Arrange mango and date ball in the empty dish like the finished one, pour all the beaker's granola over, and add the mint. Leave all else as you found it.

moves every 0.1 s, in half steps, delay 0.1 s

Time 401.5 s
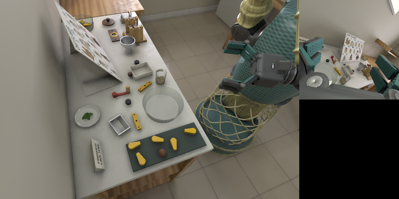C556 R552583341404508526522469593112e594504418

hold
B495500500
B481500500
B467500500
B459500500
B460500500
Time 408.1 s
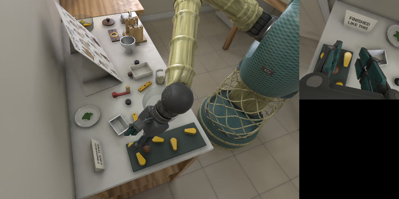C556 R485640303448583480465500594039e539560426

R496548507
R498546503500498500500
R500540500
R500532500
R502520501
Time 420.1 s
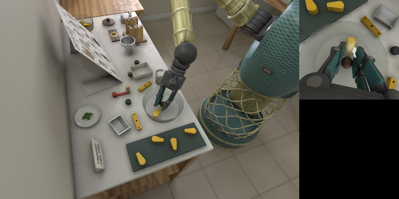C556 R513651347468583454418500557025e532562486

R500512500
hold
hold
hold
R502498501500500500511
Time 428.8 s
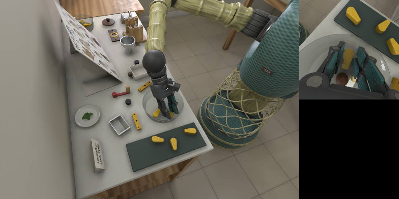C556 R521653341534583456421500439030e518598483

R502460497
R503436485500504500500
R506428466500512500500
R508450429502528501500
R510480401502544501500
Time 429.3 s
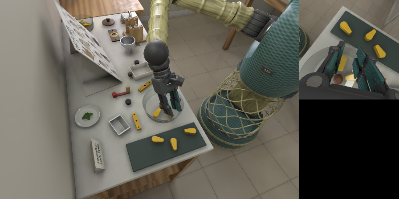C556 R521639333529583453415500448030e520590477

R512500391499550502500
R510504397497550501500
R509504413499542502500
R508504426499532502500
R506504451499520502500
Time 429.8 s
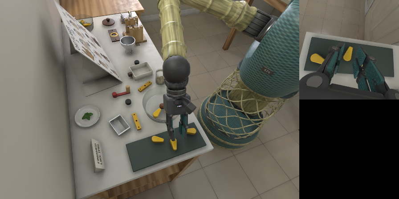C556 R524639307509583445401500485030e524577456

R503502471499510502500
R500502488
hold
hold
hold
R497516501498502499508
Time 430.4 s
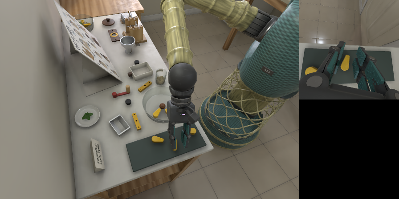C556 R524639303506583445401500490030e525576452

R494534501
R493542500
R496540499
R500536500
R500530500
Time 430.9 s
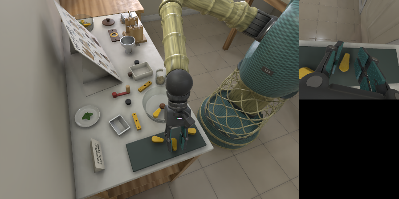C556 R523649303506583444400500490038e524580452

R500516500
hold
R503498499
hold
hold
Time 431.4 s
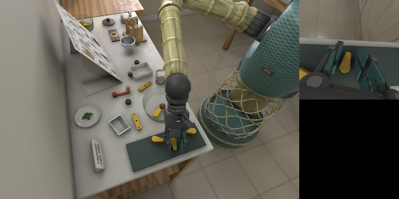C556 R523652303505583444400500490038e523581452

hold
R500500500500500500482
hold
hold
R502498501500500500495
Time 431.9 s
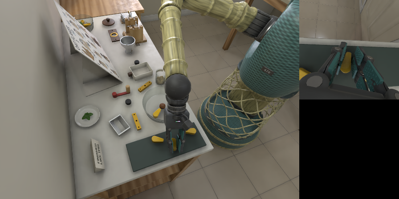C556 R523652303506583444400500490022e523581452

hold
hold
R501488498500500500508
R501468498
R499444509
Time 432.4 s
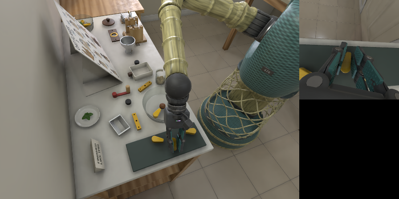C556 R523649303506583444400500490021e524580452

R495424530500502500500
R490434563500504500500
R484462597500504500500
R479488620500504500500
R477498626501504498500
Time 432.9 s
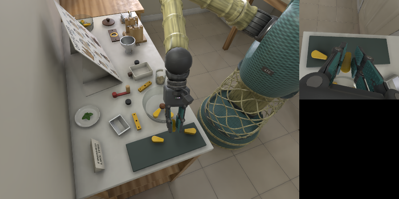C556 R520636323503582443400500494021e524575474

R478500624503504499500
R479502623503504499500
R481500609
R483502587503502499500
R489502560
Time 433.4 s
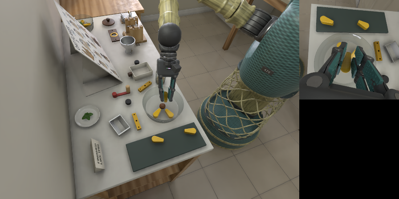C556 R514636353502583444400500497021e527581503

R497500534
R497500515
hold
hold
hold
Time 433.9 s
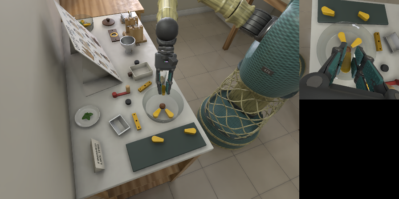C556 R513636358502583444400500497021e528583508

hold
hold
R503498499
R504498498
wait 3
R500520500
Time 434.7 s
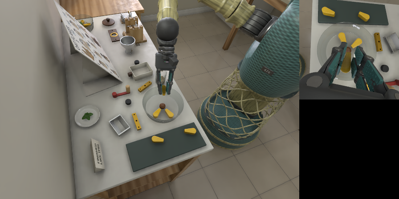C556 R514636358502583444400500497021e528582508

R498544499
R498562499
R500566500498500499500
R500554500
R500536500
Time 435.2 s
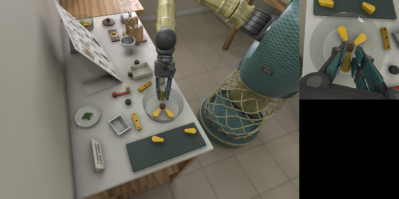C556 R513649358502583444400500497021e526587507

R502518501
hold
hold
hold
R501500498500500500510
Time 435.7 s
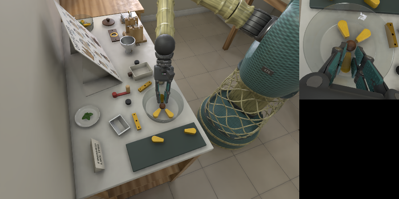C556 R513653358502583444400500497021e526588507

hold
hold
R500498500
R500496500
R500480500
R502460497
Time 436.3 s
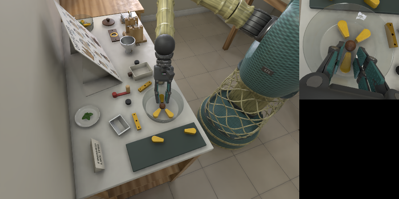C556 R513652358502583444400501497032e526587507

R508436488499508502500
R515426477500518500500
R527444463502534501500
R533472450502550501500e510430442
R535490447500556500500
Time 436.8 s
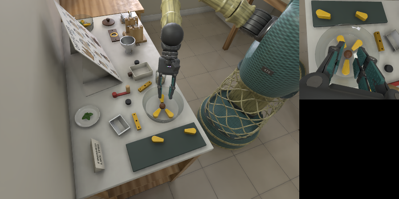C556 R517637352491583445401500517032e529574500

R532498452500556500500
R529500457500556500500
R527500458499556502500
R527500458499556502500
R526500460500556500500
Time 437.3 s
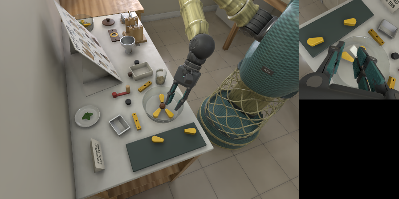C556 R525637339463583457424500565032e534556475

R526500460500556500500
R530500458500558500500
R531500456500558500500
R532500454500556500500
R533500453500550500500e536486390
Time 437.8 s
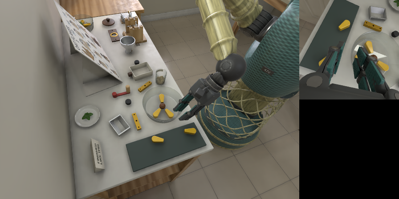C556 R533637328447583482468500595032e544545444

R532502454500544500500e535496399
R524510463500534500500e527500422
R515514477499522502500e518504447
R507508490
R504502498500502500500
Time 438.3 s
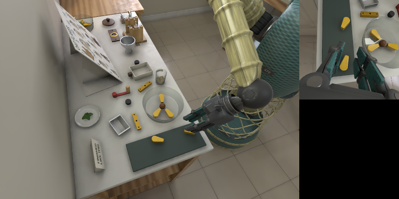C556 R539639318444583500500500600032e550545426

hold
hold
R499518502500500500507
R499536504500502500500
R499546504
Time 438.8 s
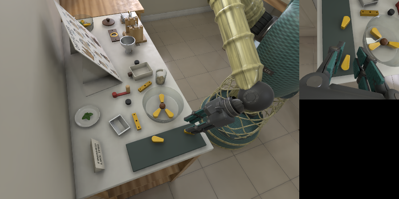C556 R539641319444583500500500600036e550546425

R499544504
R501536503
R502528501
R502516501
R500506500
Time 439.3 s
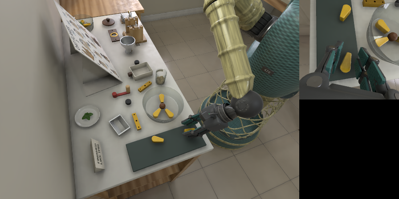C556 R539652319444583501501500600039e548550422

hold
hold
R500500500500500500482
hold
hold
hold
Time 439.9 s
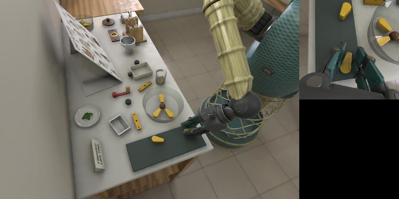C556 R539652319444583500501500600023e548550422

R502498501500500500496
hold
R501490498
R501472498
R497450505500498500500
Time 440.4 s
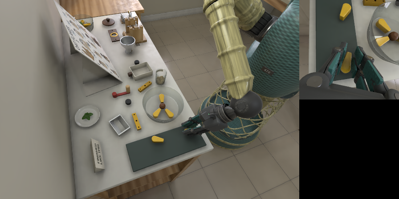C556 R539649319444583501501500600022e549549423

R492428516500494500500
R478430541500484500500
R463458574501476498500
R451482597501470498500
R447494602500468500500e458518652
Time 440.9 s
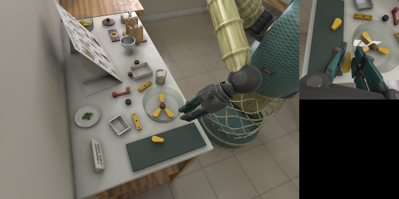C556 R531636334445583491483500599022e544544448

R455498590500472500500
R462500576501480498500
R475500553501488498500
R485500531
R493500514502498501500
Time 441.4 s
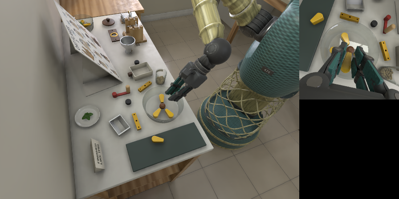C556 R523636352448583481467501594022e538549474

R497500505
hold
hold
hold
R501520498
R501544498
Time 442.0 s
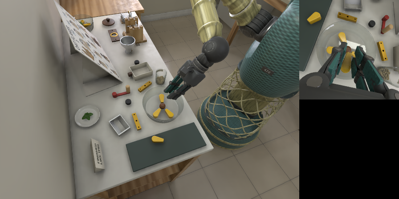C556 R522636353448583481466500594022e538550475

R499562497499500502500
R499566497
R500554500
R502536501
R503518499
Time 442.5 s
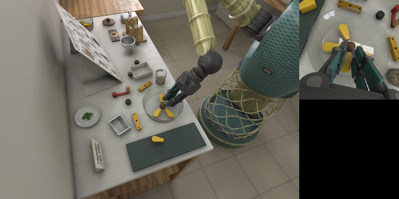C556 R522652352447583481467500594022e535555470

hold
hold
R500500500
R500500500500500500510
hold
hold
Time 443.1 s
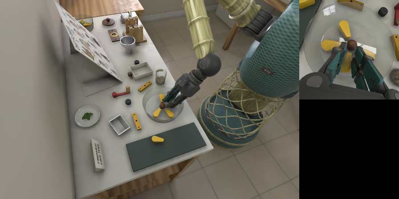C556 R522653352447583481467500594030e535555470

hold
R500496500
R500478500
R499456497
R497432483500504500500
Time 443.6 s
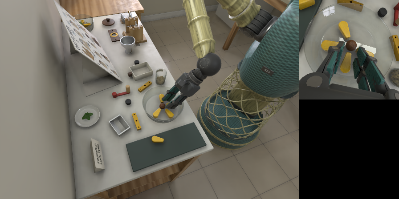C556 R522650352447583481467500594032e536553471

R489424462500510500500
R475446426500522500500
R464476395500534500500e514494370
R459496380500540500500
R461502381500542500500
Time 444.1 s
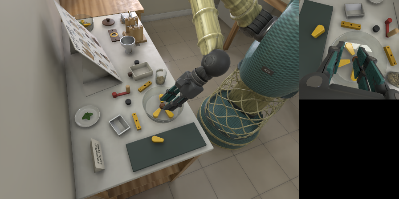C556 R517637338445583490482500598032e540548455

R465500393499538502500
R469502405499530502500
R476510431499518502500
R486514460498510503500
R494508484498504503500
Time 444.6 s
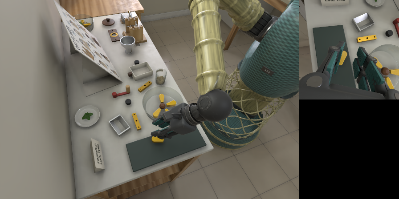C556 R507638310446584508514499599032e546556418

hold
hold
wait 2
R500500500
R499500502
hold
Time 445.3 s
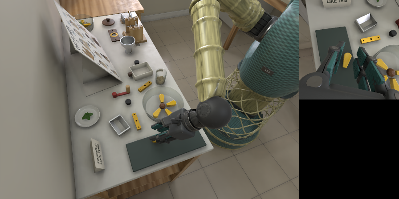C556 R507639309445583508515500599032e546556418

hold
hold
R502518501500500500506
R502536504500502500500
R499546504
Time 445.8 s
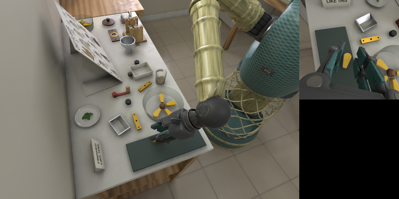C556 R507642309445583508515500599037e545558417

R501542503
R502536501502500501500
R502530501
R500518500
hold
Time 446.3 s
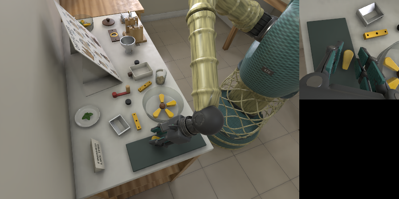C556 R507651310445583509515499599038e544561415

hold
hold
R500500500500500500482
hold
hold
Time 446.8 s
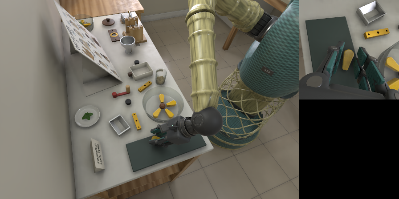C556 R506652310445583509515500599022e544561415

R503498499500500500495
R503496499
R500480500
R501458503500500500508
R502434516500502500500
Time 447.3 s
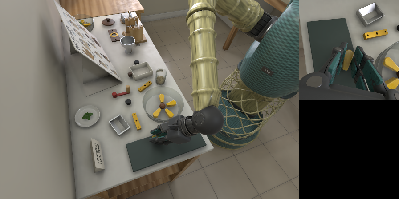C556 R507648310445583509515500599021e545559417

R503424535500506500500
R507442574500508500500
R509474606500510500500
R508492623501512498500
R510500619501512498500
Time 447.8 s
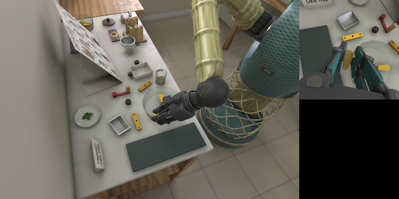C556 R508636332445583512522501597021e544548437

R511502600501510498500
R508502579501508498500e489494567
R504502553
R502502530
R502500511
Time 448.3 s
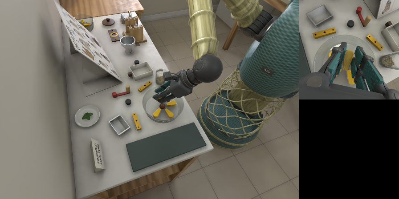C556 R510636350446583515527501596021e542546453

R502498501500502500500
hold
hold
R492512502
R482526505
